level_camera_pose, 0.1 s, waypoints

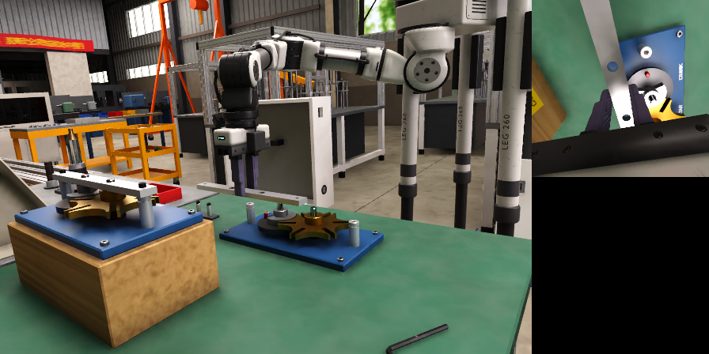R -52 181 732, -2 100 0, 64 1 77, 25. Base. Camera 1091, -2 22 98, 100 7 0
R487545433498600500564501577025 B500500500

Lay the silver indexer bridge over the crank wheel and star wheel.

R501545430499600500563501577000
